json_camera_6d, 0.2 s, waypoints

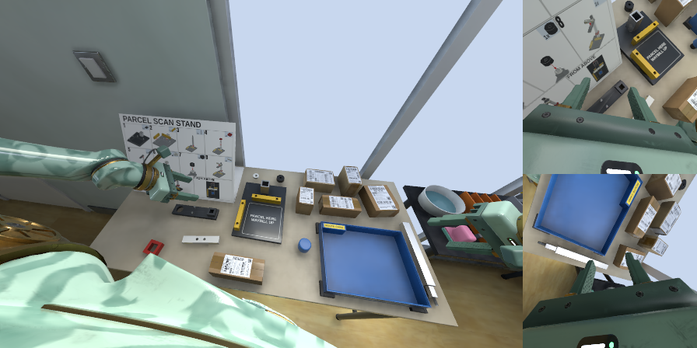R 428 139 406, -22 31 93, -55 -82 14, 54. L -227 46 558, 52 27 81, 48 69 -54, 68. Base. Head 22 49. Camera 593, 0 -65 -76
{"right": {"position": [0.428, 0.139, 0.406], "rotation": [-0.806, 0.477, -0.351, -0.549, -0.824, 0.141], "gripper": 0.054}, "left": {"position": [-0.227, 0.046, 0.558], "rotation": [0.705, -0.670, -0.234, 0.479, 0.693, -0.539], "gripper": 0.068}, "base": [0.000, 0.000, 0.000], "head": [0.391, 0.864]}

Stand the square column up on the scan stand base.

{"right": {"position": [0.440, 0.151, 0.426], "rotation": [-0.720, 0.625, -0.303, -0.679, -0.725, 0.117], "gripper": 0.050}, "left": {"position": [-0.227, 0.046, 0.558], "rotation": [0.705, -0.669, -0.234, 0.479, 0.693, -0.539], "gripper": 0.068}, "base": [0.000, 0.000, 0.000], "head": [0.389, 0.862]}
